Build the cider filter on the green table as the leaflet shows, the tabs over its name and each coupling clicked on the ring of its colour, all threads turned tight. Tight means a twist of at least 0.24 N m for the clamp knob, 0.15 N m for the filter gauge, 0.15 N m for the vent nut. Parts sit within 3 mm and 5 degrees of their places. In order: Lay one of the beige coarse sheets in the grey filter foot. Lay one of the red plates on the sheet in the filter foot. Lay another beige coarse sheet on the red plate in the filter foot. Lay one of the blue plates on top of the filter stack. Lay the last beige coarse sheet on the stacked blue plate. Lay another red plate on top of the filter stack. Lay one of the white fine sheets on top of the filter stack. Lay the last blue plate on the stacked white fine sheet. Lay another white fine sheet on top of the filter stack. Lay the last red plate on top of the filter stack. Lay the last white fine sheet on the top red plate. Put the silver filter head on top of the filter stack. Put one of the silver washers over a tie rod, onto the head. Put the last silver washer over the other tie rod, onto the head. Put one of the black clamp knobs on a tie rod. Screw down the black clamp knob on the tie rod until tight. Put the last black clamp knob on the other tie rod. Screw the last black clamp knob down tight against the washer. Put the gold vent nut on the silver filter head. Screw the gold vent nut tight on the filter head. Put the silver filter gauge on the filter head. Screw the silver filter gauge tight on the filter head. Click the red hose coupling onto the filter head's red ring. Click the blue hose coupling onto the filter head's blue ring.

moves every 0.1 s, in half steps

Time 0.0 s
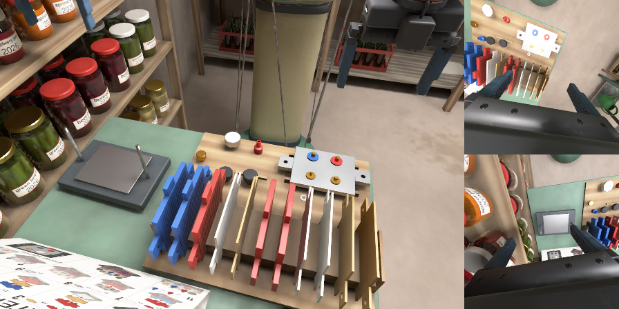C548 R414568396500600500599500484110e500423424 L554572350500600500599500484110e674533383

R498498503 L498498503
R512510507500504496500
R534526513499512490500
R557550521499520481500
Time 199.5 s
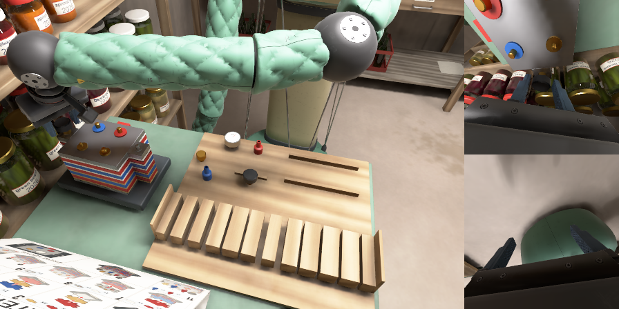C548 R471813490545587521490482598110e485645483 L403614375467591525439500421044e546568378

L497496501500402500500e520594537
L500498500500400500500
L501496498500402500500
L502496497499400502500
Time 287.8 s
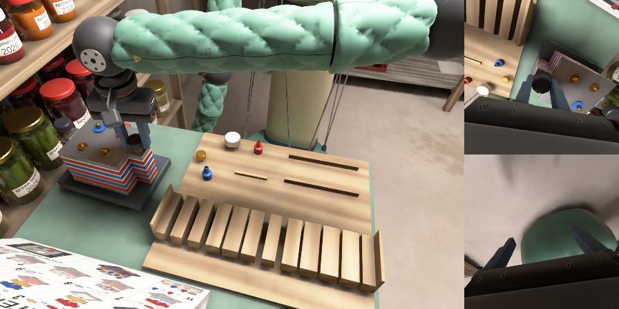C548 R471813490545587520490482598110e484645484 L446615361500600500402500520034e572545358

L503496502500616500500e488486500
L503496502500616500500
L503496502500612500500
L503496502500596500500e492494502
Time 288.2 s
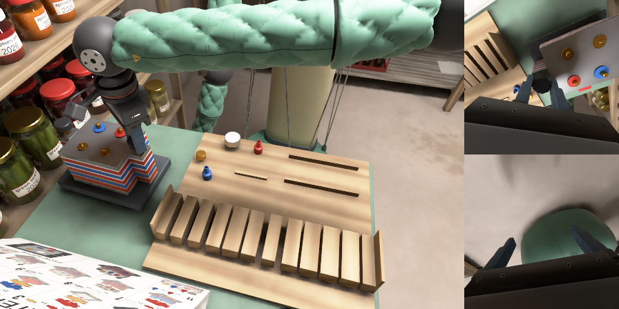C548 R471813490545587520490482598110e484645484 L446615361500600500446500584034e572541357

L503496502500574500500
L502496501500542500500
L502496501500516500500
hold
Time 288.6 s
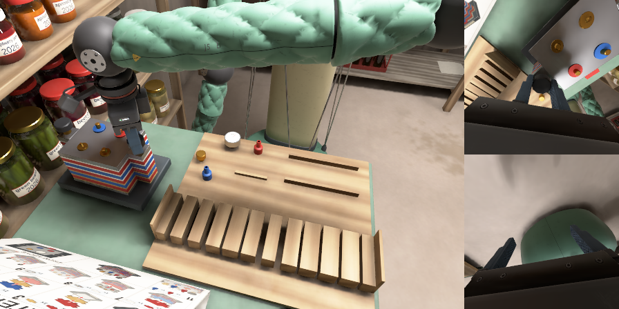C548 R471813490545587521490482598110e484645484 L446615361500600500470500595034e572540357

hold
hold
L503496502500462500510
L503496502500422500500e491510504
L503496502500396500500
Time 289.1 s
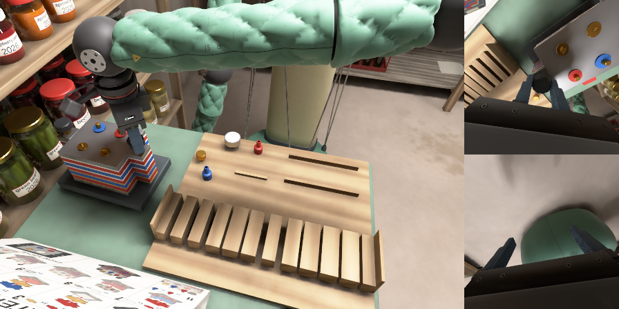C548 R471813490545587521490482598110e484645484 L446615361500600500448500585042e572541357

L503496502500386500500
L503498502500384500500
L502498501500382500500e492520507
L502498501500384500500
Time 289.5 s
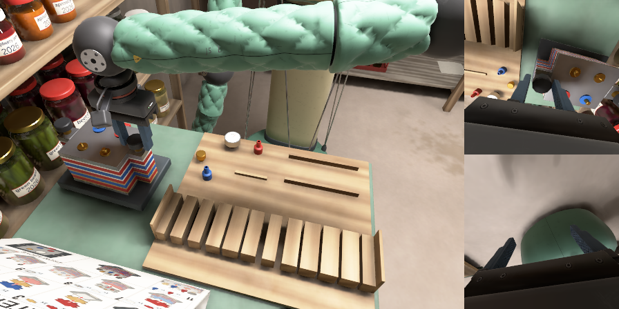C548 R471813490545587520490482598110e484645484 L447615361500600500402500519044e572544358

L502496501500384500500
L503498502500384500500e493524508
L503496502500384500500
L503496502500382500500
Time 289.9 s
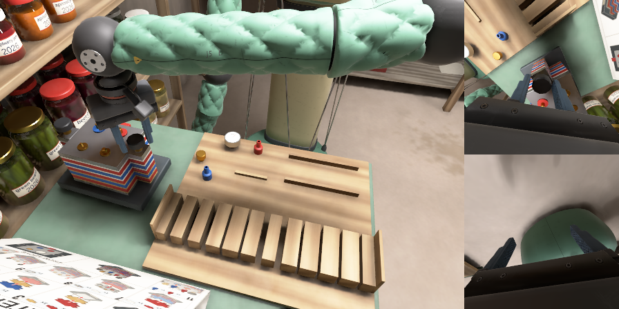C548 R471813490545587521490482598110e484645485 L446615360500600500419500442044e572548358

L503498502500382500500e493526508
L503496499500382500500
L502496501500382500500
L503498502500384500500e494528510
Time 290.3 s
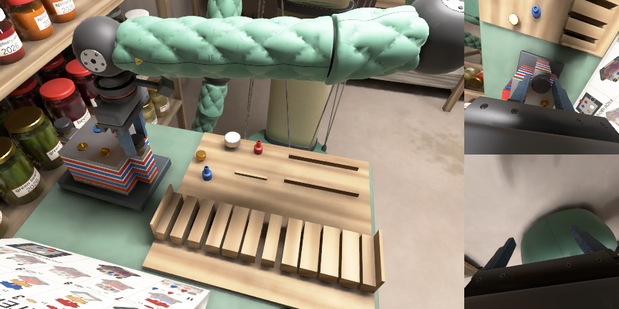C548 R471813490545587520490482598110e484645484 L447615360500600500488500401044e573553359

L502496501500382500500
L503496502500384500500
L502498504500384500500e491530511
L503498502500382500500
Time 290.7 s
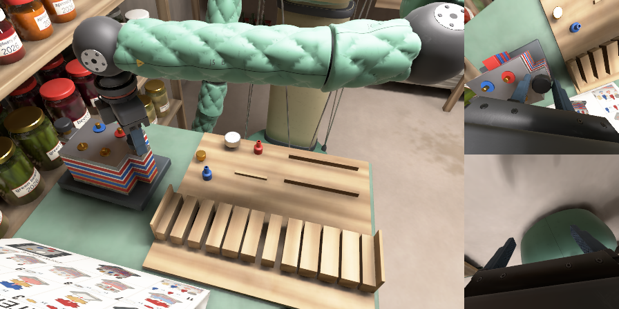C548 R471813490545587520490482598110e484645484 L446615361500600500565500424044e573558361

L502498501500382500500
L502498501500384500500e492530514
L502496501500382500500
L503496502498384499500
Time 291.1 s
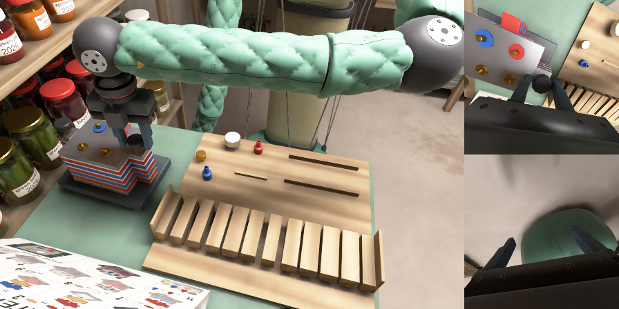C548 R471813490545587521490482598110e484645484 L446615360500600500600500496044e573564363

L503498502500382500500e490536517
L503496502499384502500
L504496500500386500500
L503498502500390500500e488536521
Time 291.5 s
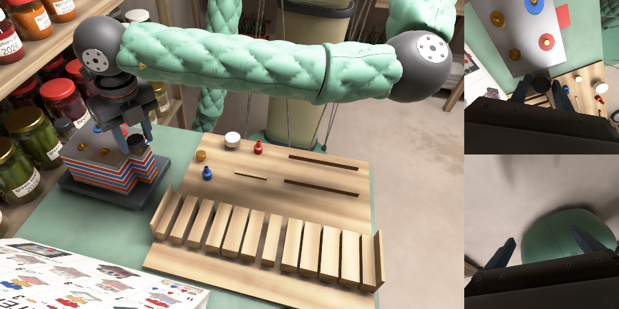C548 R471813490545587520490482598110e484645484 L447615361500600500571500571044e572572366

L502498501500402500500
L502496501498440499500
L502496501498484499485
L502496501499536502500
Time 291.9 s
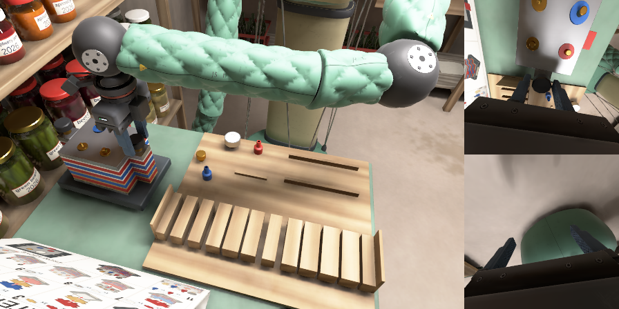C548 R471813490545587521490482598110e484645484 L446615360500600500533500594040e571576369

L503498502500576500500e498472487
L503498502500602500500
L503498502500612500500e498460483
L503498502500618500500
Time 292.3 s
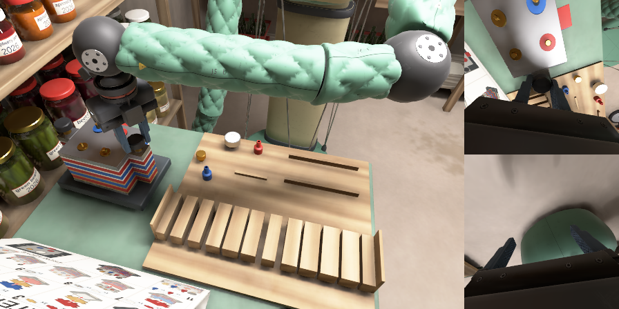C548 R471813490545587521490482598110e484645484 L446615360500600500583500557035e572569366

L503498502500618500500
L503498502500616500500e495468488
L503498502500614500500
L503498502500616500500
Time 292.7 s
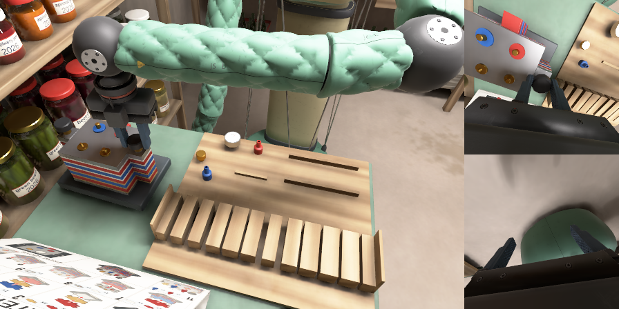C548 R471813490545587520490482598110e484645484 L446615360500600500597500477035e573562362

L503498502500616500500e493468492
L503498502500616500500
L503498502500618500500
L503498502500616500500
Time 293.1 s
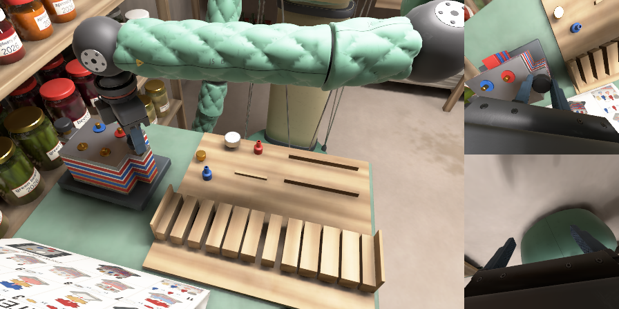C548 R471813490545587521490482598110e484645484 L446615360500600500549500413035e573556360

L503498502500616500500e491474495
L503498502500618500500
L503498502500618500500
L503498502500618500500
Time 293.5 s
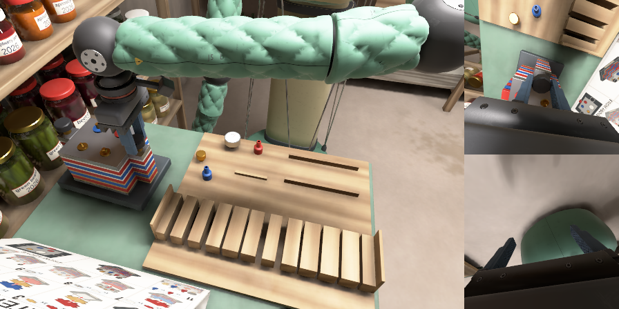C548 R471813490545587520490482598110e484645484 L446615360500600500469500405035e573551359

L503498502500616500500e489482499
L503498502500618500500
L503498502500618500500
L503498502500618500500e491482500
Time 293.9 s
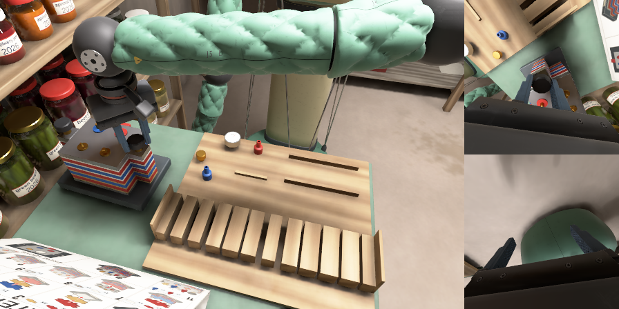C548 R471813490545587520490482598110e484645484 L446615360500600500409500459035e572547358

L503498502500616500500
L503498502500616500500
L503498502500618500500
L503498502500618500500e490488501
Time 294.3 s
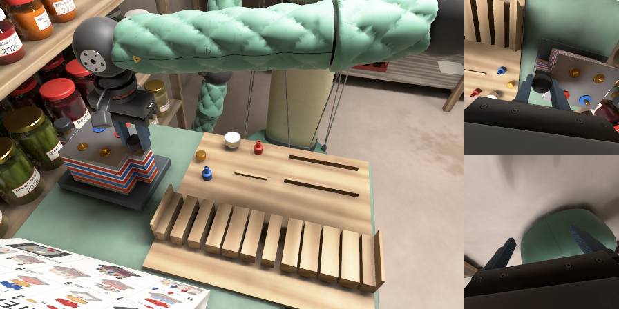C548 R471813490545587521490482598110e484645484 L446615360500600500408500539035e572543358

L503498502500616500500
L503498502500610500500
L503498502500596500500e487494502
L503498502500560500500
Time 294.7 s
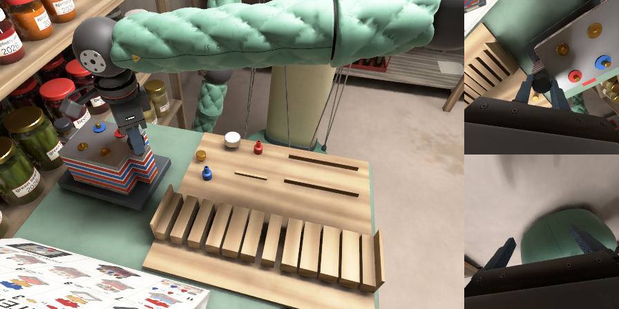C548 R471813490545587521490482598110e484645484 L446615360500600500460500592035e571540357

hold
hold
hold
L503498502500462500510
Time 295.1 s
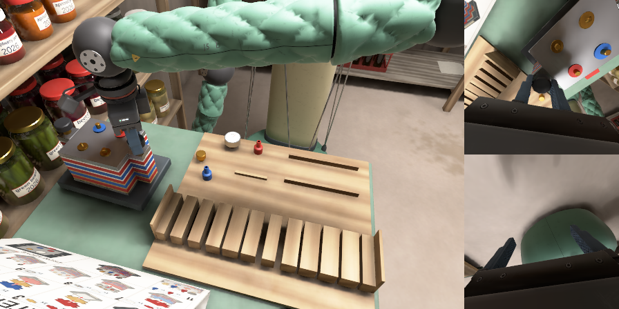C548 R471813490545587520490482598110e484645484 L446615360500600500470500595035e571539357

L503498502500422500509
L503498502500396500500e494520506
L502496501500388500500
L502494501500382500500
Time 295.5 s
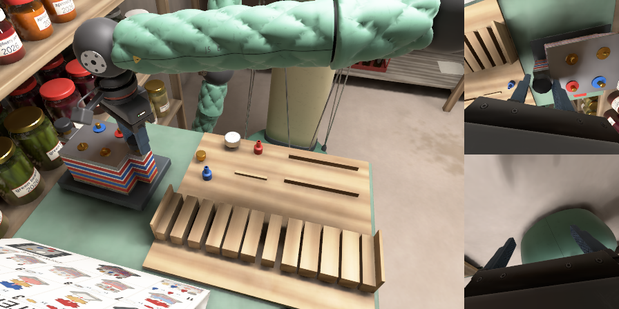C548 R471813490545587521490482598110e484645484 L447615360500600500419500558044e572542357

L502498501500382500500e494520506
L502498501498384499500
L502496501498382499500
L502496504500382500500e496524507
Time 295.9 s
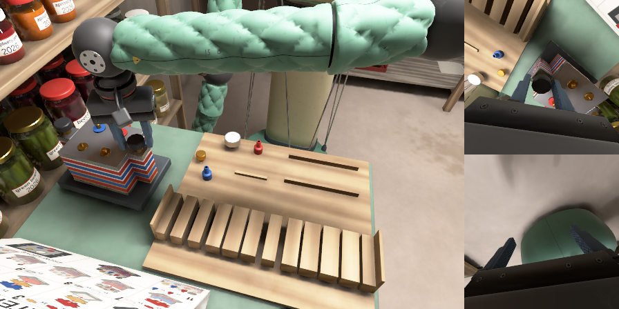C548 R471813490545587520490482598110e484645484 L446615361501600500402500479044e572546358

L503496502499382502500
L503496502500384500500
L503498502500384500500e495526509
L503498499500382500500
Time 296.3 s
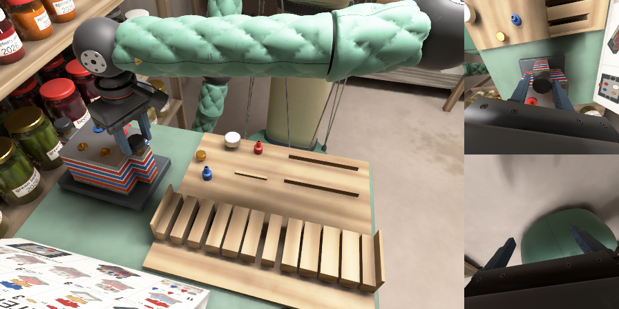C548 R471813490545587520490482598110e484645484 L447615361500600500449500414044e573550359

L502496501500382500500e495522509
L503498502500386500500
L502496501500384500500
L503498502500384500500e494530510
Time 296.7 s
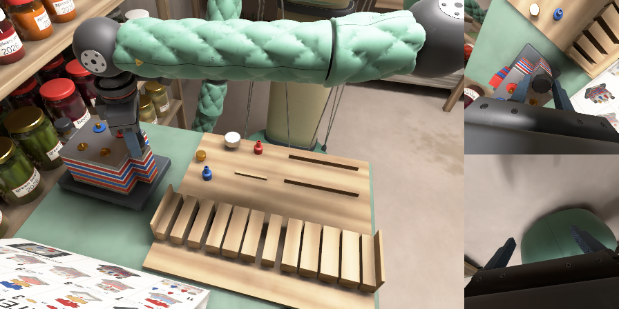C548 R471813490545587521490482598110e484645485 L446615360500600500529500404044e573555360

L503498502500382500500
L502496501500384500500
L502496501500382500500e492530514
L503496502500384500500
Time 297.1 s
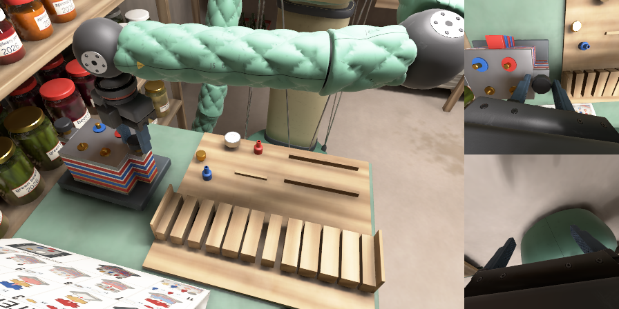C548 R471813490545587520490482598110e484645484 L446615360500600501590500456044e573561362

L503496502498382499500
L502500504500384500500e491534516
L502496501499384502500
L503496499500384500500
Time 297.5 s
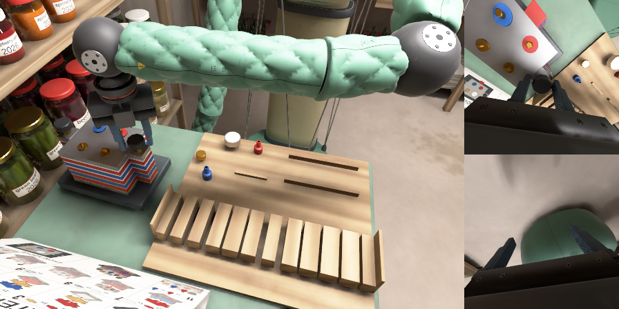C548 R471813490545587520490482598110e484645485 L446615361500600500593500536044e573567364

L503498502500382500500e489538519
L503498502500392500500
L503496502498404499500
L503496502500442500500
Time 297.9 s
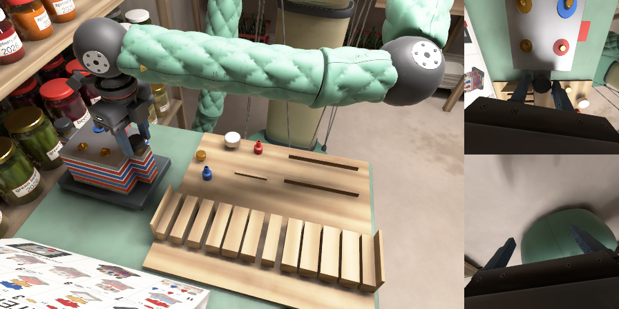C548 R471813490545587520490482598110e484645484 L447615361500600500541499591044e572575368

L502496501499484502485
L502498501500534500500e494482494
L502498501498574499500
L502496501500602500500
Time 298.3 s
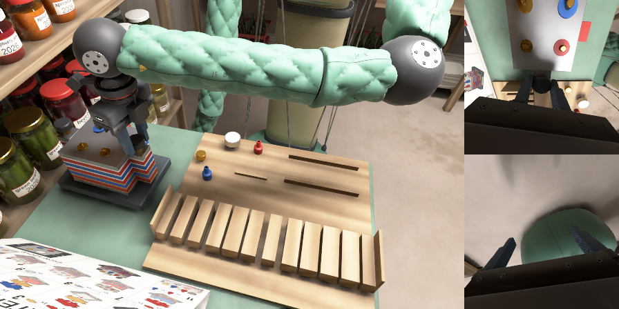C548 R471813490545587521490482598110e484645484 L446615360500600500555500584035e572573367

L503496502500612500500e497462485
L503496502499616502500
L503496502500618500500
L503496502500618500500e495466488
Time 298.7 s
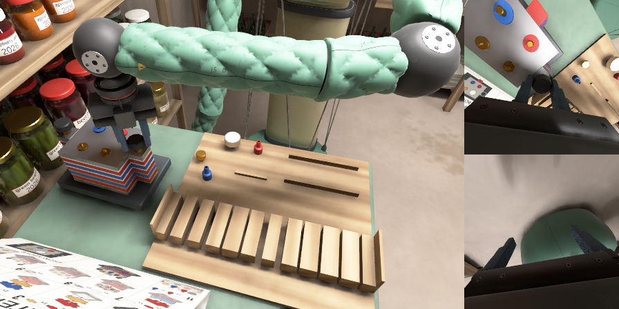C548 R471813490545587521490482598110e484645485 L446615360500600500598500519035e573566364

L503496502500618500500
L503496502500616500500
L503496502500618500500e493470492
L503496502500618500500
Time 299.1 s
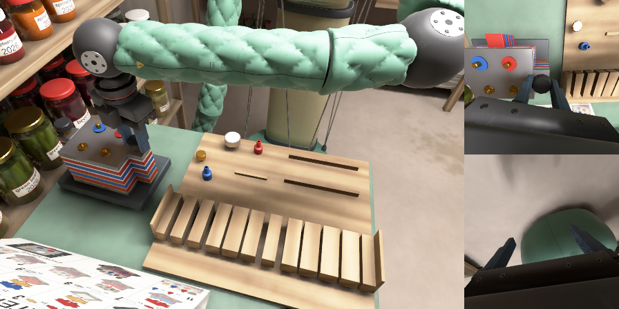C548 R471813490545587520490482598110e484645485 L446615360500600500580500440035e573559361

L503496502500616500500
L503496502500618500500e493476496
L503496502500620500500
L503496502500620500500
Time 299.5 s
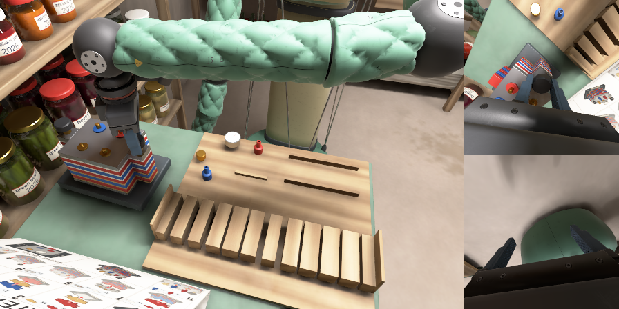C548 R471813490545587521490482598110e484645485 L446615360500600500510500400035e573553360

L503496502500616500500e490480497
L503496502500616500500
L503496502500618500500
L503496502500616500500e491484500
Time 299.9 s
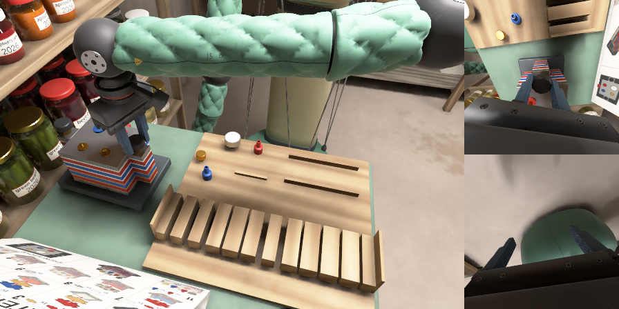C548 R471813490545587520490482598110e484645484 L446615361500600500434500425035e572549359

L503496502500618500500
L503496502500618500500e491484500
L503496502500618500500
L503496502500618500500
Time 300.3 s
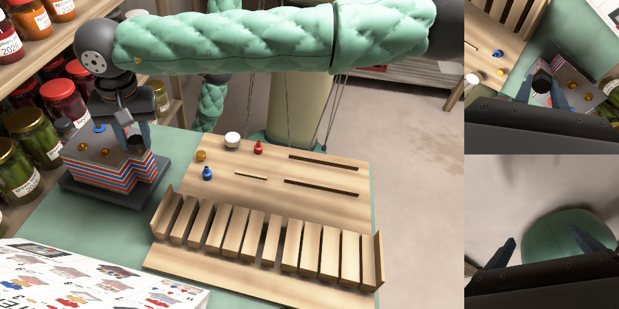C548 R471813490545587520490482598110e484645484 L446616361500600500400500498035e572545358

L503496502500616500500e488484500
L503496502500616500500
L503496502500614500500
L503496502500612500500
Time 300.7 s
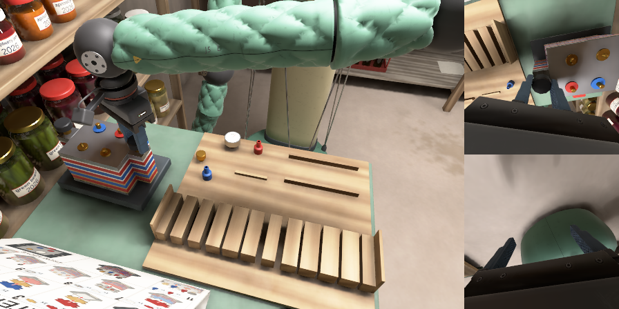C548 R471813490545587520490482598110e484645484 L446616361500600500431500572035e572541357

L502496501500596500500e489494503
L502496501500562500500
hold
hold
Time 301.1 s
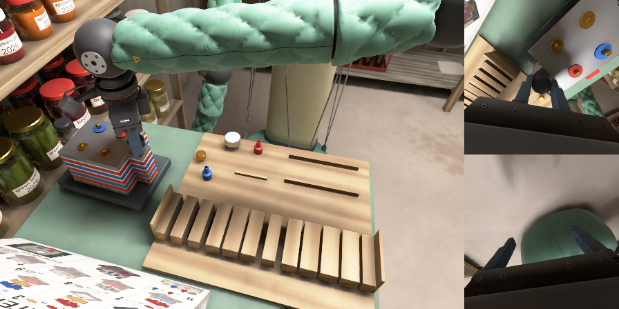C548 R471813490545587521490482598110e484645485 L446616361500600500470500595035e571540357

hold
L503496502500474500510
L503496502500444500509
L503496502500414500500e495514504
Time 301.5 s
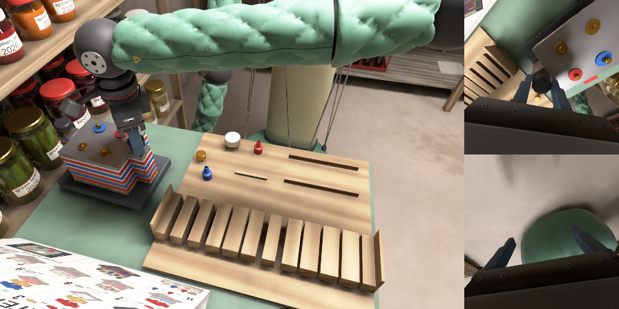C548 R471813490545587521490482598110e484645485 L446616361500600500453500588045e572541357

L503496502500396500500
L502496501500388500500
L502498501500382500500e492520507
L502498501500382500500
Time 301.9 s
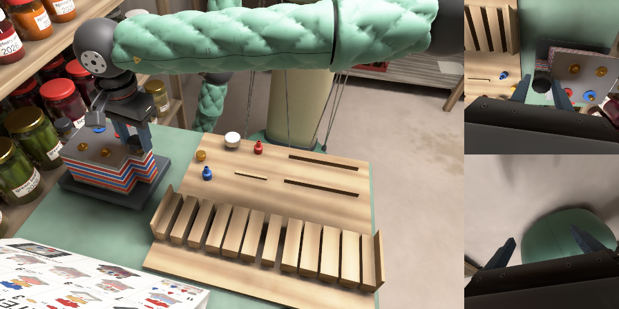C548 R471813490545587520490482598110e484645484 L446615361500600500405500531044e572543358

L503496502500382500500
L503498502500382500500e494522506
L504496500500384500500
L502496501500382500500
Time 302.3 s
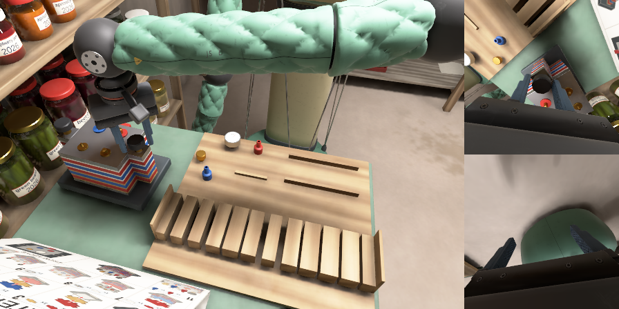C548 R471813490545587520490482598110e485645484 L446615361500600500413500451044e572546358

L503498502500382500500e491524508
L503498502500382500500
L503496502500382500500
L502496501500382500500e492528509
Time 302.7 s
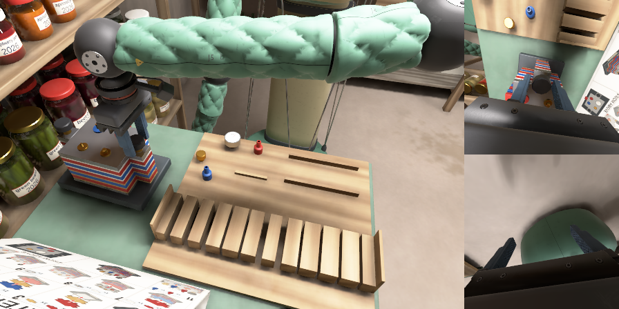C548 R471813490545587521490482598110e484645485 L447615361500600500477500403044e573551359

L502498501500382500500
L503496499500384500500
L503498502500386500500e494528510
L503496502500384500500
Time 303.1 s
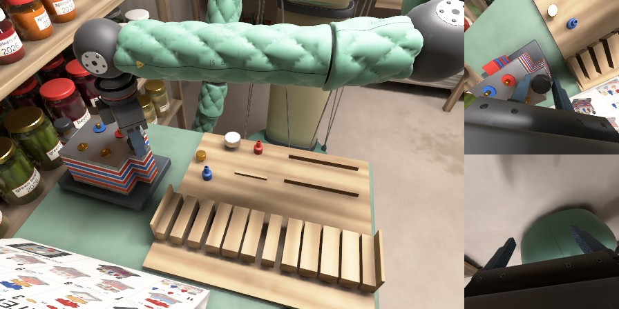C548 R471813490545587521490482598110e484645484 L447616360500600500557500418044e573556360

L501496503500384500500
L502498504500384500500e492530514
L503498502500384500500
L502496501500384500500
